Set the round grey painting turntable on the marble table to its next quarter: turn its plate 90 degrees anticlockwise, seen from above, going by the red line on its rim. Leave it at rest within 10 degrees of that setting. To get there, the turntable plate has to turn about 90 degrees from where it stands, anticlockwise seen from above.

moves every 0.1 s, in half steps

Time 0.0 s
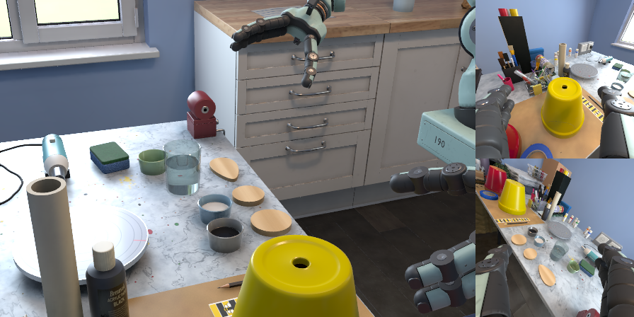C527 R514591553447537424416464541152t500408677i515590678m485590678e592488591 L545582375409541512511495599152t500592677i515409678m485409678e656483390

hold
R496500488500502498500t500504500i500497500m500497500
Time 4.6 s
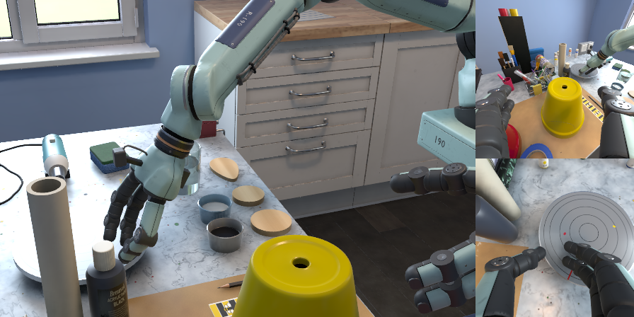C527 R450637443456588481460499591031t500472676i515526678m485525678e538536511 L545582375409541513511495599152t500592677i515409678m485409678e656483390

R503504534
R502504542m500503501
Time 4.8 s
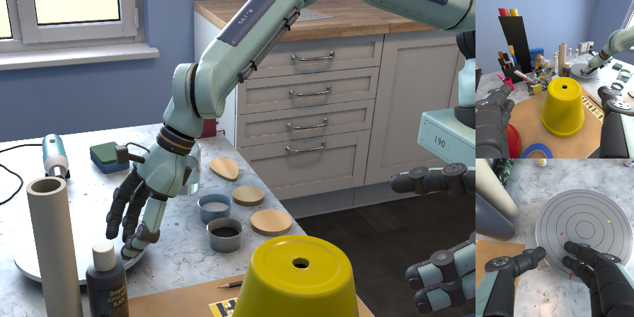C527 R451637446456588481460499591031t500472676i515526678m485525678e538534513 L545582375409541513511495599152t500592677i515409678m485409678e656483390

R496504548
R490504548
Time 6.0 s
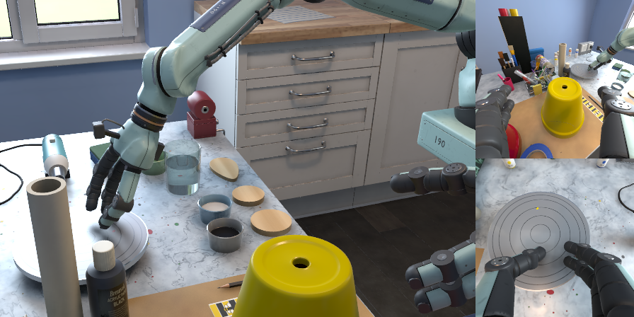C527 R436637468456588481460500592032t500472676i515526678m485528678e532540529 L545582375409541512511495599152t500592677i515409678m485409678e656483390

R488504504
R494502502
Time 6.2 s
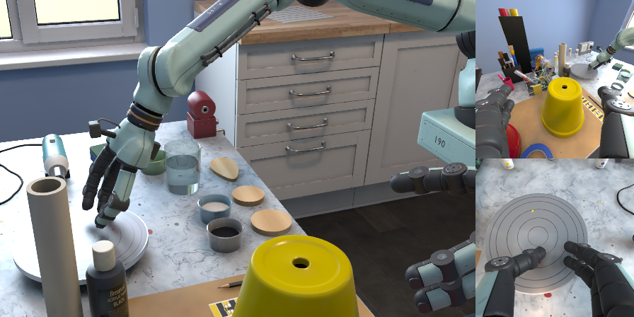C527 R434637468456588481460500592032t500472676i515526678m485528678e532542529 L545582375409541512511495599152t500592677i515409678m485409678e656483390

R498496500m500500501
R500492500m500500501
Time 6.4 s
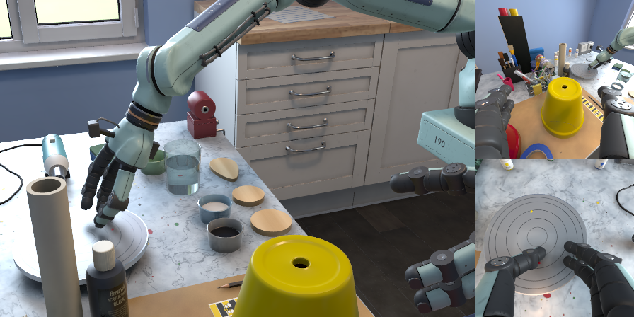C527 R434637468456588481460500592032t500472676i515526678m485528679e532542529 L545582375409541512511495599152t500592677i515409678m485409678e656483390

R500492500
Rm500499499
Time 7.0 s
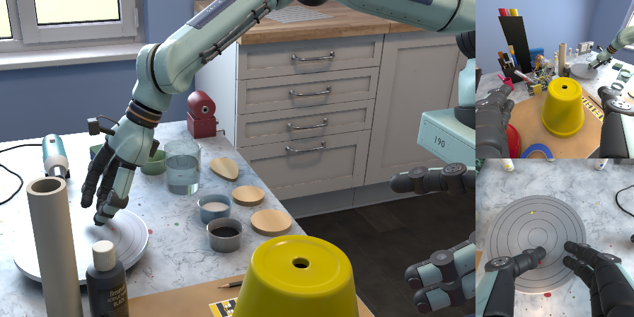C527 R434636468456588481460500592031t500472676i515526678m485527678e532541529 L545582375409541512511495599152t500592677i515409678m485409678e656483390

R508462504t500493500i500507500m500507500
R516438505t500490500i500510500m500510500
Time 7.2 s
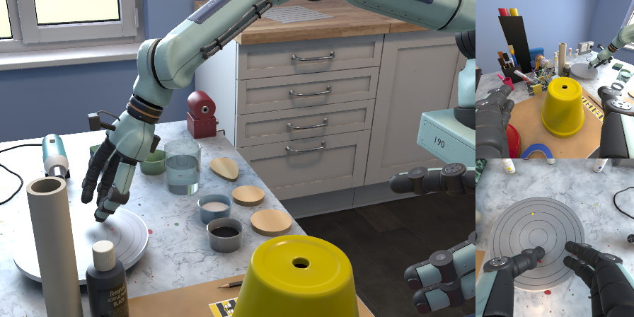C527 R435632468456588480460500592037t500469676i515529678m485529678e533538529 L545582375409541513511495599152t500592677i515409678m485409678e656483390

R526430511t500489500i500511500m500511500
R539422514t500489500i500512500m500512500
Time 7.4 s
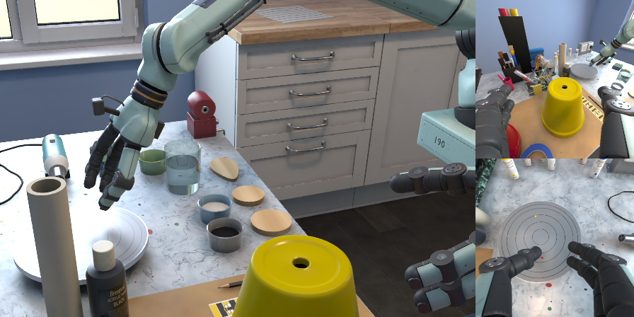C527 R437625469456588480460500592050t500463676i515535678m485536678e535532531 L545582375409541513511495599152t500592677i515409678m485409678e656483390

R549420518t500489500i500512500m500512500
R559424524t500488500i500512500m500512500
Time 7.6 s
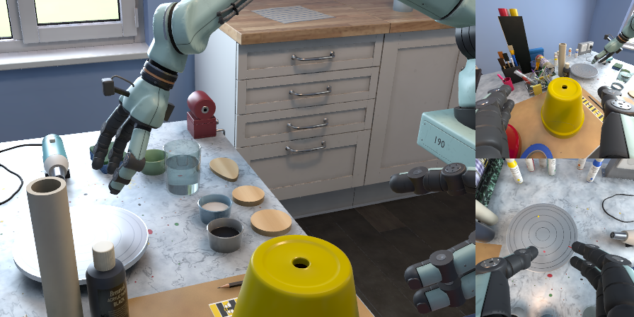C527 R442617471456587480460500592064t500456676i515542678m485543678e539523535 L545582375409541513512495599152t500592677i515409678m485409678e656483390

R565434527t500488500i500512500m500512500
R565444527t500488500i500512500m500512500
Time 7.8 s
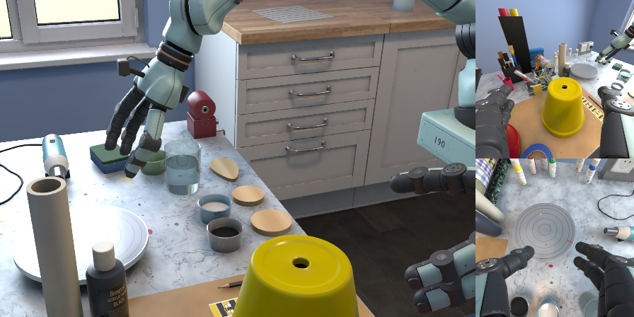C527 R449609474455587480460500592078t500449677i515549678m485550678e544514539 L545582375409541513512495599152t500592677i515409678m485409678e656483390

R563452525t500488500i500512500m500512500
R553462522t500488500i500512500m500512500
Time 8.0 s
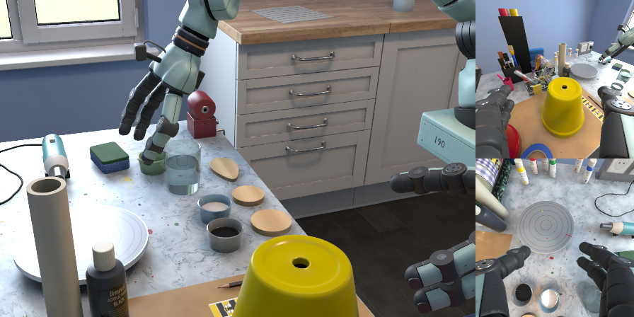C527 R456604476455587480460500592092t500442677i515557678m485557679e549507542 L545582375409541513512495599152t500592677i515409678m485409678e656483390

R541474516t500489500i500512500m500512500e531462513
R520486507t500488500i500512499m500512499
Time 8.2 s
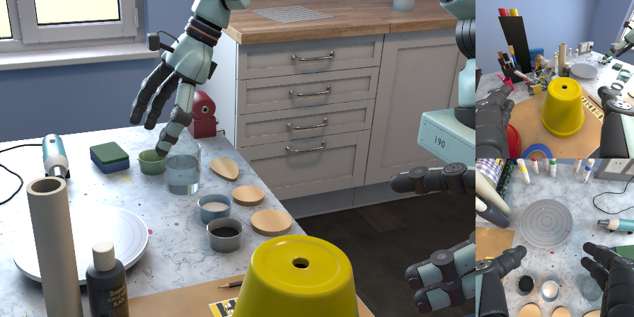C527 R460601478456587480460500592107t500434677i515564679m485564679e552503544 L545582375409541513511495599152t500592677i515409678m485409678e656483390

Rt500488500i500512499m500511499
R500502502t500489500i500512500m500511500
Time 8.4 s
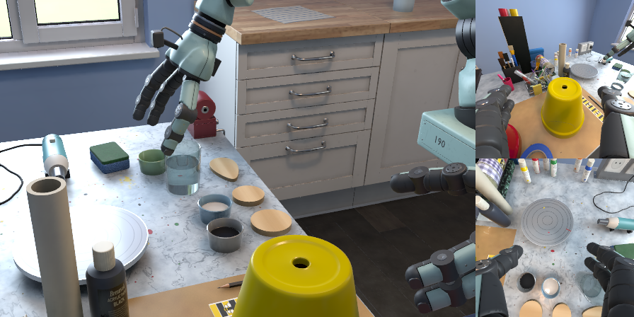C527 R461600478456588480460500592121t500427677i515571678m485571678e553502544 L545582375409541513511495599152t500592677i515409678m485409678e656483390

R500502502t500491500i500512500m500512500
Rt500489500i500511500m500512500
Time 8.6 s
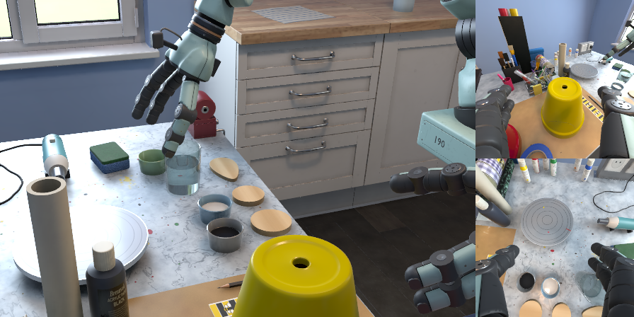C527 R461601479456588481460500592135t500421677i515579678m485578678e553502544 L545582375409541513511495599152t500592677i515409678m485409678e656483390

Rt500489500i500509500m500511500
Rt500490500i500508500m500508500
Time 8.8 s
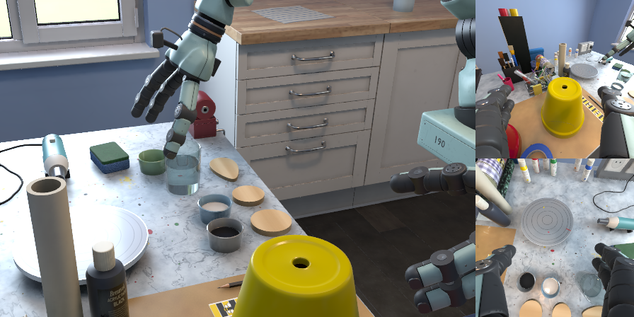C527 R461601479456588481460500592150t500413677i515586678m485586678e553502544 L545582375409541512511495599152t500592677i515409678m485409678e656483390

hold
hold
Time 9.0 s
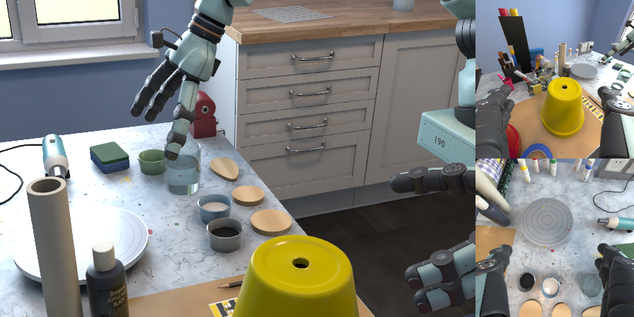C527 R461601479456588481460500592152t500408677i515590678m485590678e553502544 L545582375409541512511495599152t500592677i515409678m485409678e656483390

hold
hold
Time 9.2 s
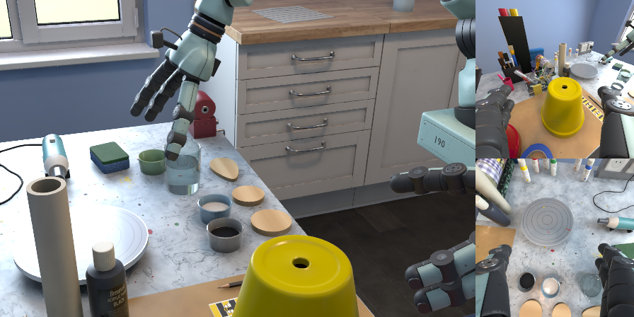C527 R461601479456588481460500592152t500408677i515591678m485591678e553502544 L545582375409541512511495599152t500592677i515409678m485409678e656483390

hold
hold
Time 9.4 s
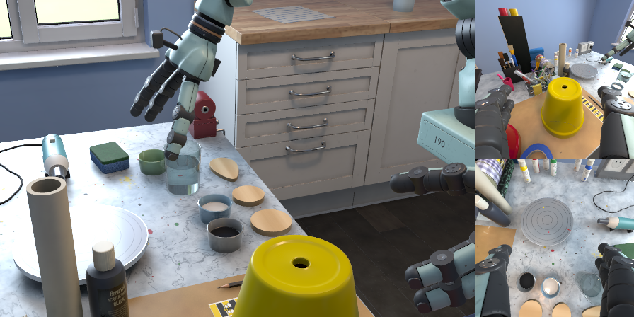C527 R461601479456588481460500592152t500408677i515591678m485591678e553502544 L545582375409541512511495599152t500592677i515409678m485409678e656483390

hold
hold
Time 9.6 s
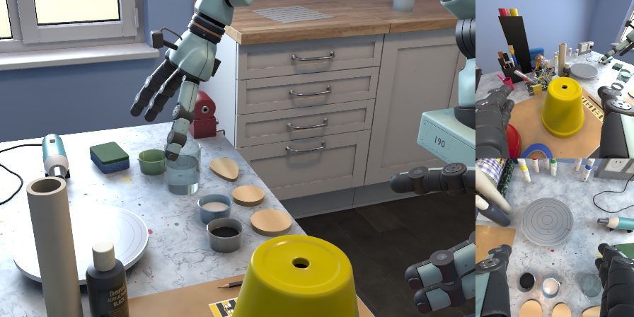C527 R461601479456588481460500592152t500408677i515591678m485591678e553502544 L545582375409541512511495599152t500592677i515409678m485409678e656483390

hold
hold
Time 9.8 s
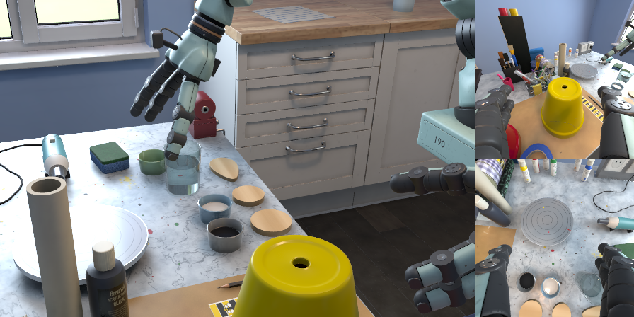C527 R461601479456588481460500592152t500408677i515591678m485591678e553502544 L545582375409541512511495599152t500592677i515409678m485409678e656483390

done
